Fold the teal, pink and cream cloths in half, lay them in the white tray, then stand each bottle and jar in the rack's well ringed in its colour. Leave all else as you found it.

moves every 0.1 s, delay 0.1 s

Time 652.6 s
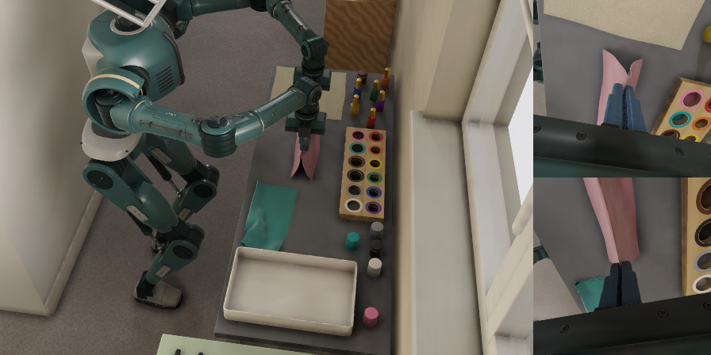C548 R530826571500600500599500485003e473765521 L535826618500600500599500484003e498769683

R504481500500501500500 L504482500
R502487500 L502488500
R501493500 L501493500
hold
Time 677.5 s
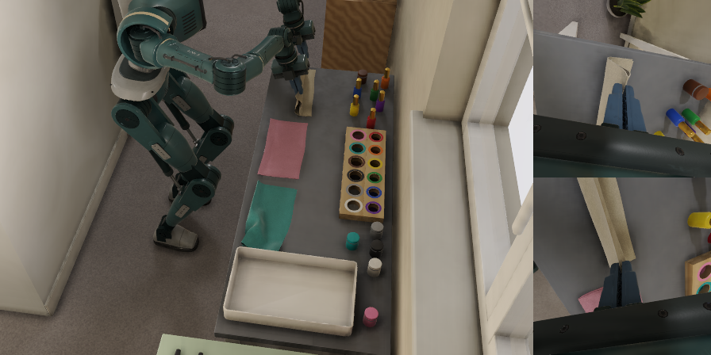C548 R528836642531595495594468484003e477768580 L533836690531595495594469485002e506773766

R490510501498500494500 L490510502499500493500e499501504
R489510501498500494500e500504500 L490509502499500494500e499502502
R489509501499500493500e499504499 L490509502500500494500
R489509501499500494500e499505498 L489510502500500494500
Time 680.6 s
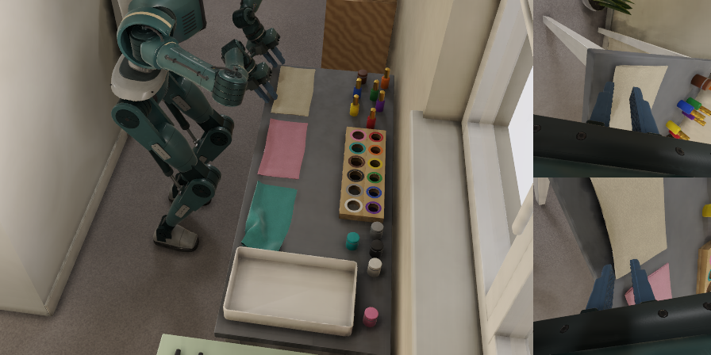C548 R505844646553584491583446486023e476775579 L511844693553584491583446486022e505781768

R500486500502499513500 L499486500502500513500
R502485500502500513500 L502485499502500514500
R505485500502500513500e497483496 L506485499502500513500
R508485499502500512500 L510485498502500512500
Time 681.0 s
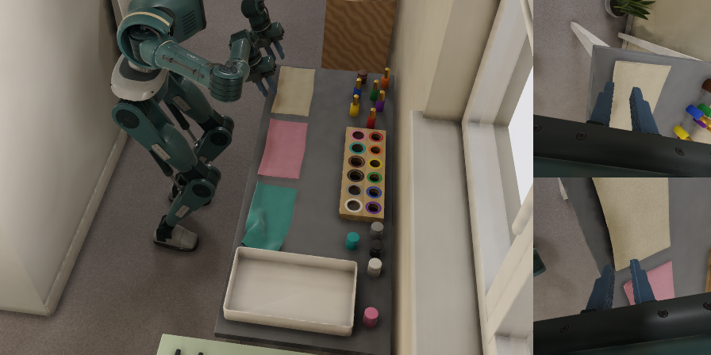C548 R506838646536593494592463485023e475769577 L512838693536593494592463485022e504775770

R510486498502500512500 L512486498502499512500
R511487498502500512500 L513487497501500512500
R512487498502500512500 L513487498501500512500
R511487499502500512500 L514486498502500512500
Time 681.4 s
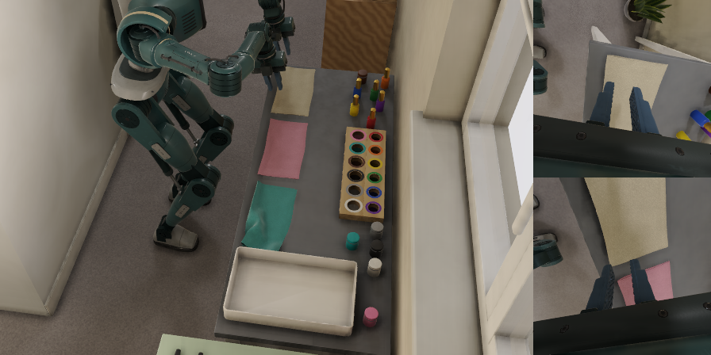C548 R511832645519598497597481484023e474765577 L517833692519598496597481484022e504772769

R511486499502500511500 L514486498502500512500
R511487498502500511500 L513487497502500511500
R510489498501500509500 L511489498501500509500e503492490
R507492499501500506500 L508492499501500506500e502493493
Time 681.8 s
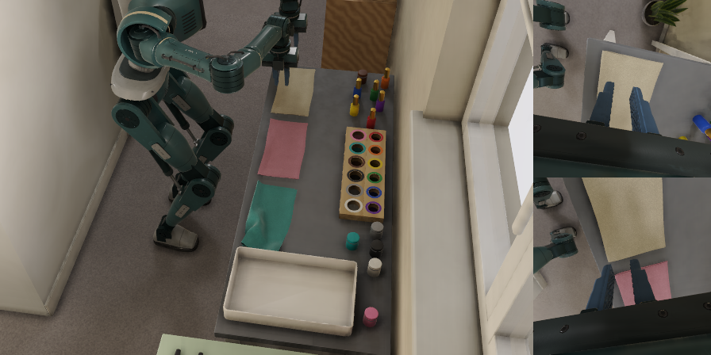C548 R515827644503600499599497484023e476764580 L522827691503600499599497484022e506769765

R503495500501500503500 L504495500500500503500
hold
hold
hold
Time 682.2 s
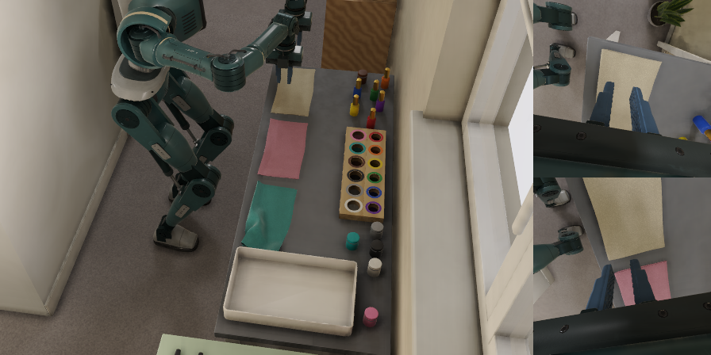C548 R516826644501600500599500484023e477764580 L524826691500600499599500484022e506768765

hold
B500498500
B500496500
B500493500
B500490500
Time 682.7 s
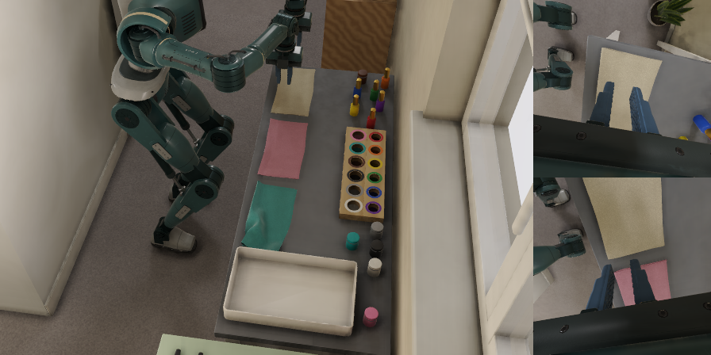C548 R516826643501600500599499484023e476764579 L523826690500600499599499484022e506768763

B500487500
B500485500
B500483500
B500481500
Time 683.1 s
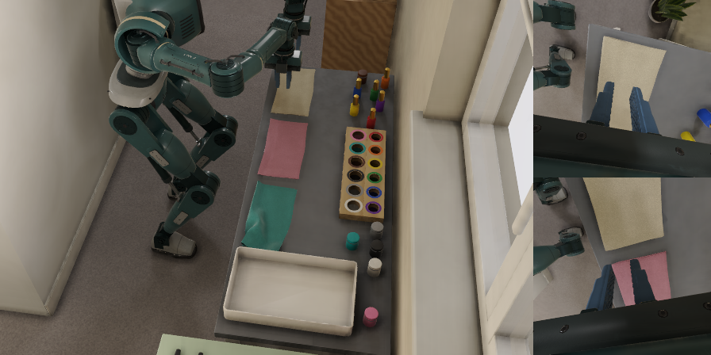C548 R515826637501600500599499484023e475764572 L522826684500600499599499484022e505768757

B500479500
B500477500
B500474500
B500472500
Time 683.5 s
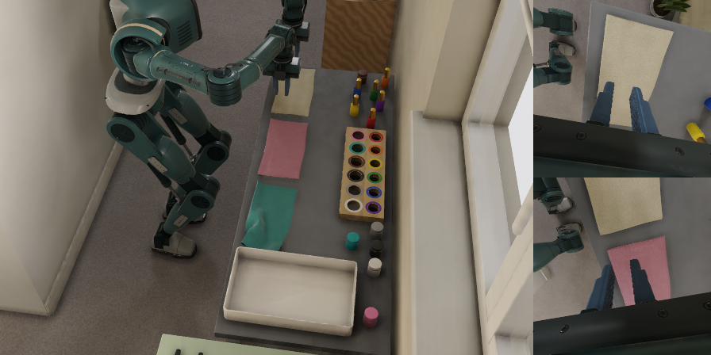C548 R513826627501600500599499484023e474764563 L521826674500600499599499484022e503768748

B500471500
B500469500
B500467500
B500466500
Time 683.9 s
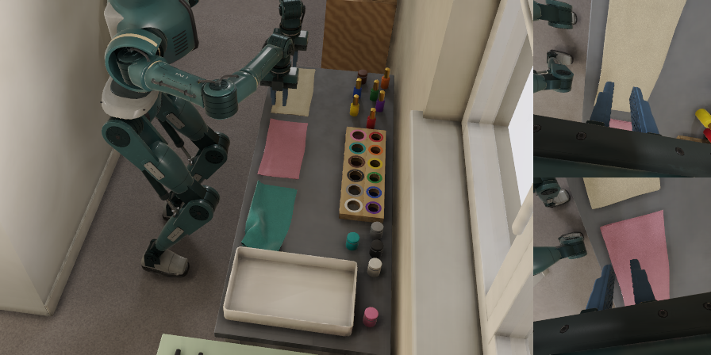C548 R511826614501600500599499484023e472764550 L519826661500600499599499484022e501768735

B500465500
B500463500
B500462500
B500461500
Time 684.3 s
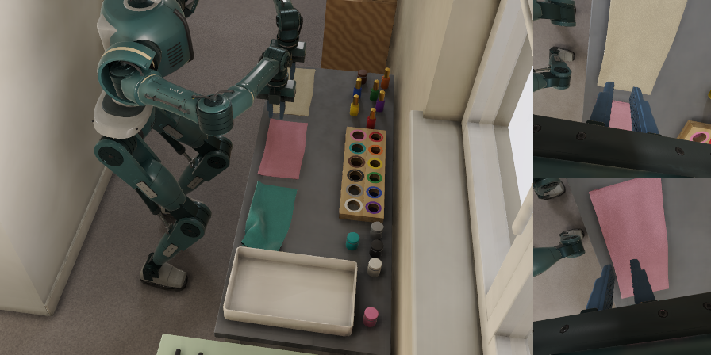C548 R509826601501600500599499484023e470764539 L517826648500600499599499484022e499768723

B499461500
B499460500
R500500500 B500459500
B500459500
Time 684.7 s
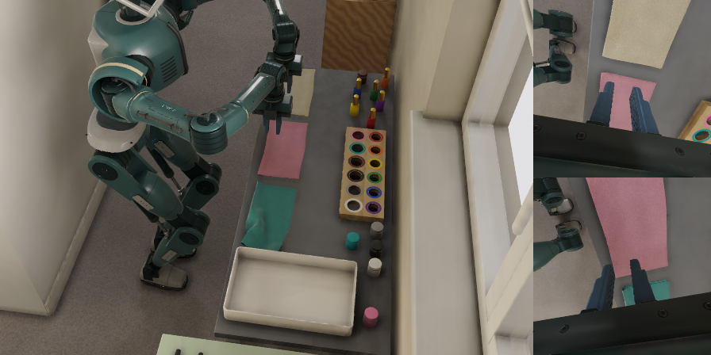C548 R505826582501600500599499484023e466764518 L513826629500600499599499484022e496768702

B500459499
B500459499
B500459500
B500459500
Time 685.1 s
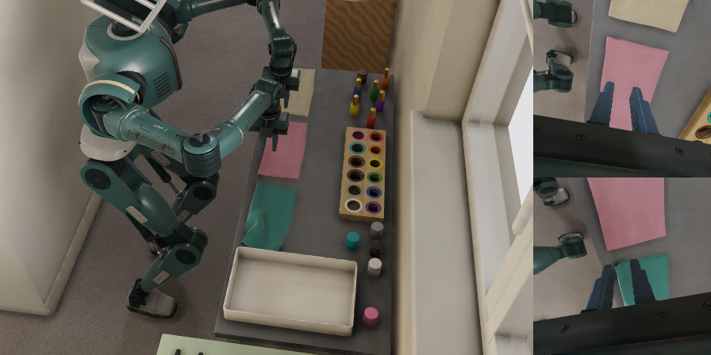C548 R503826565501600500599499484023e463764500 L511826611500600499599499483022e493768685

B500459500
B500460500
B500461500
B500462500
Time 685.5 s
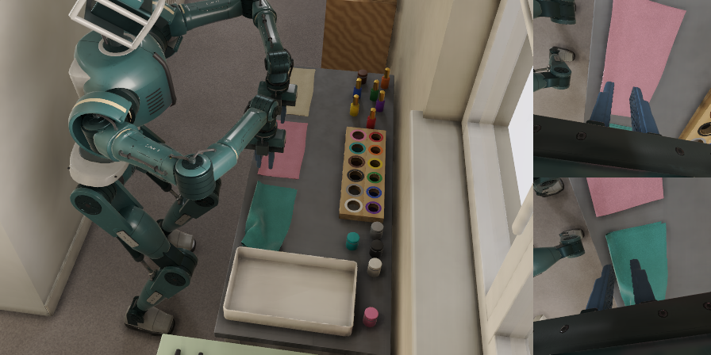C548 R500826548501600500599499484023e461764483 L508826595500600499599499483022e490768668

B500463500
B500464500
B500466500
B500467500
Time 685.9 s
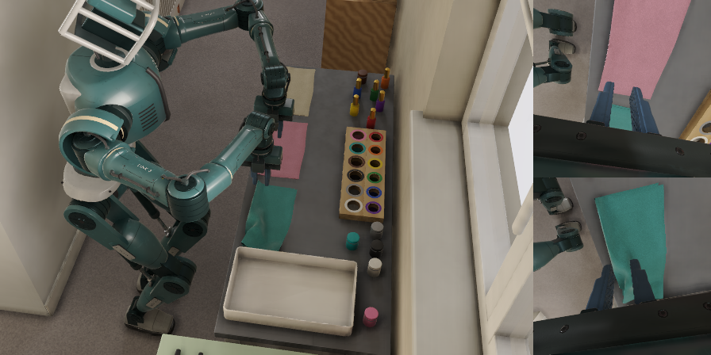C548 R498826532501600500599499484023e458764468 L505826579500600499599499483022e488768653

B500469500
B500470500
B500472500
B500473500
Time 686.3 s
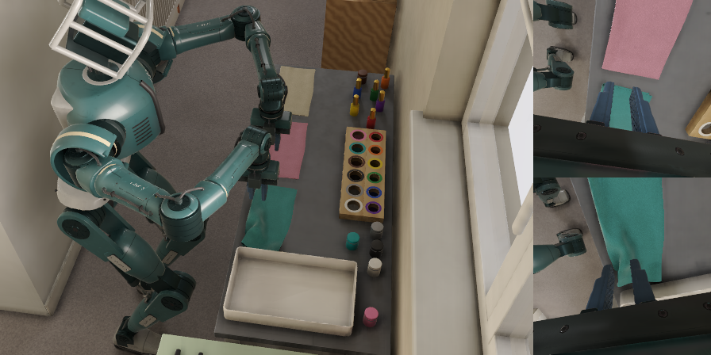C548 R496826521501600500599499484023e457764458 L504826568500600499599499483022e486768643

B500475500
B500478500
B500481500
B500482500
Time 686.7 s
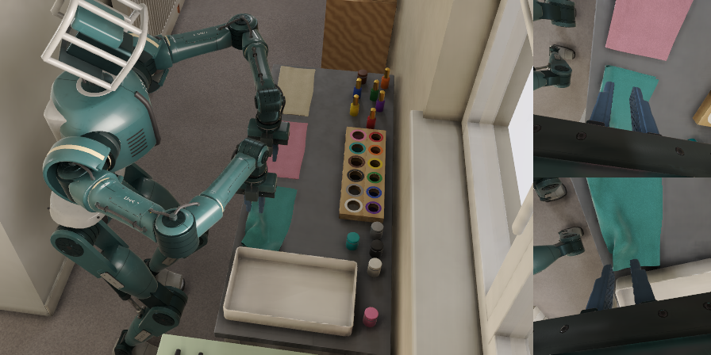C548 R494826510501600500599499484023e455764446 L502826557500600499599499483022e484768631

B500484500
B500487500
B500490500
B500492500
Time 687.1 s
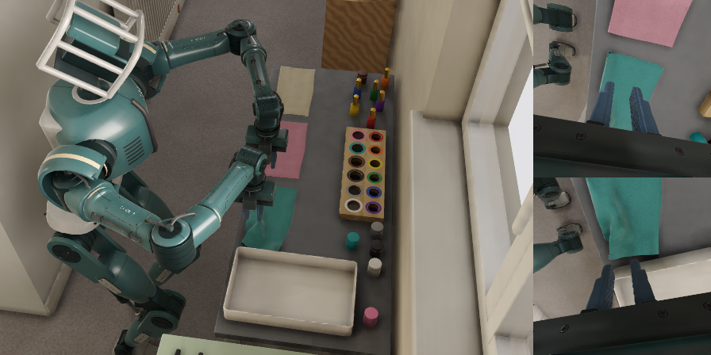C548 R493826504501600500599499484023e454764440 L501826551500600499599499483022e483768625

B500494500
hold
hold
hold
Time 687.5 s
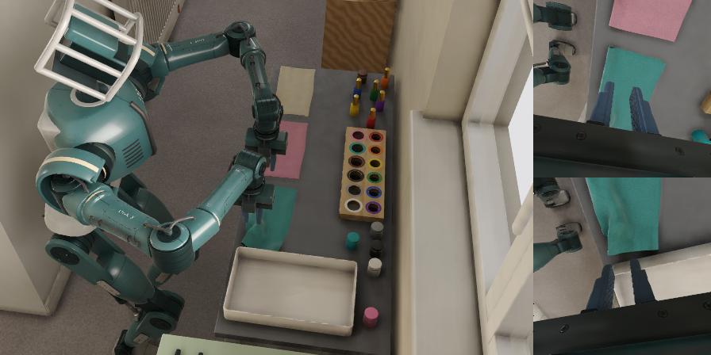C548 R493826503501600500599499484023e453764439 L501826550500600499599499483022e483768623

R499505501500500500512 L498505501500500500512
R497511501500500499500 L496511501500500499500
R495517501 L494518502
R495521502500500498500 L493522502500500498500
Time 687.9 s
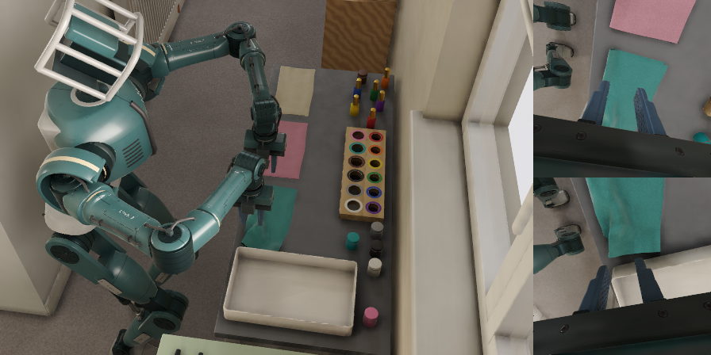C548 R492830503502600500599499484035e453766438 L499830551501600499599499483034e483771624

R494524502499500498500 L493524502500500498500
R494524502499500498500 L492524503500500498500
R495524502 L493524503500500498500
R496525502500500499500 L494525502500500498500
